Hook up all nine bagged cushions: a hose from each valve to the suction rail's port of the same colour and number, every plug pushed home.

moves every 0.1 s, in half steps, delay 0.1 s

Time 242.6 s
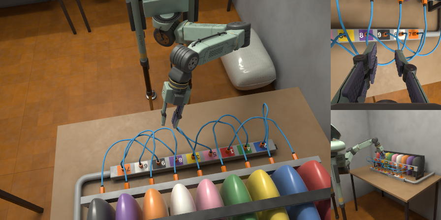C558 R498701368478590462404473490030e566681454

R596500576505498491500e542512579
R595502578505498491500e539514585
R594502575507500491500e533516584
R594504573507500491500e526506591
R596508574505498493500e521508596
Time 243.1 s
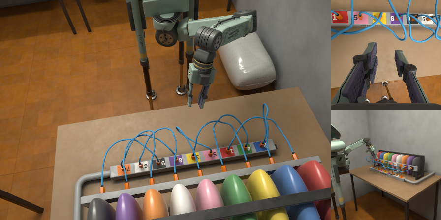C558 R522702388487593465402482488030e576684478

R596518576505498493500e520522594
R592530575509498493500e515532583
R586544570515500492500e511532571
R582554569521500493500e505522561
R582560569527500496500e495498568
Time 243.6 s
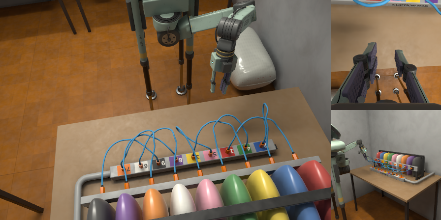C558 R546711408493596474402489486030e580691500

R580560569529498496500e486472565
R580562569531498497500e485472558
R578562569527500496500e489490545
R577560567519502495500e490504549
R581560567513500494500e489512557
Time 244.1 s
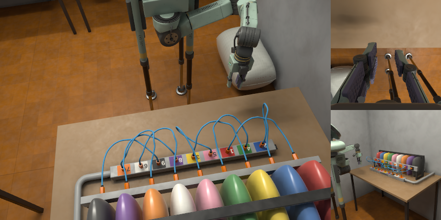C558 R565726425496600495401495484030e577688513

R579558567507500495500e488524561
R575558562503500494500e489534559
R561546550e491532545
R541532535e491518531
R522518518e496510514
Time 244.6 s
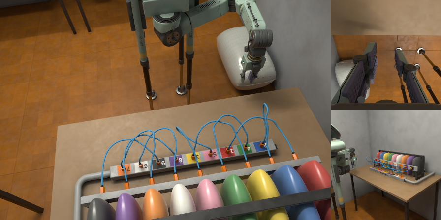C558 R584740441499600500401499484030e574694528

hold
R500500500
hold
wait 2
R500500500500500500540
R500500500500500500540
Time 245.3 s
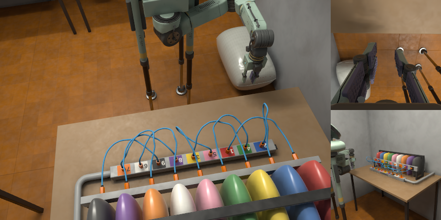C558 R585741442500600500401500484030e574696530

R500500500500500500540
R500500500500500500540
R500500500500500500540
R500500500500500500540
R500500500500500500540
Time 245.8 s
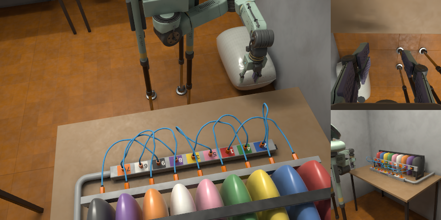C558 R585741442500600500401500484064e574696530

R500500500500500500540
R500500500500500500540
R500500500500500500534
hold
hold
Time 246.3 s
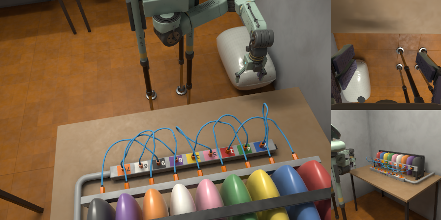C558 R585741442500600500401500484103e574696530

hold
hold
hold
hold
hold
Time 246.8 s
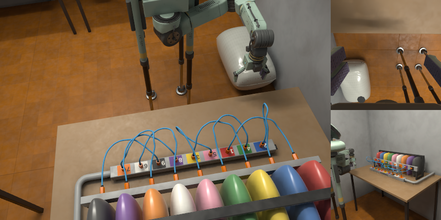C558 R585741442500600500401500484120e574696530

hold
hold
hold
hold
hold
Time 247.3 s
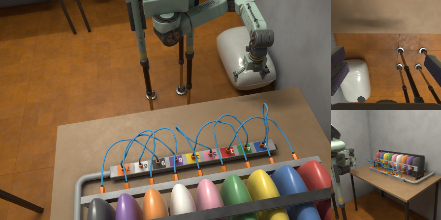C558 R585741442500600500401500484120e574696530

done
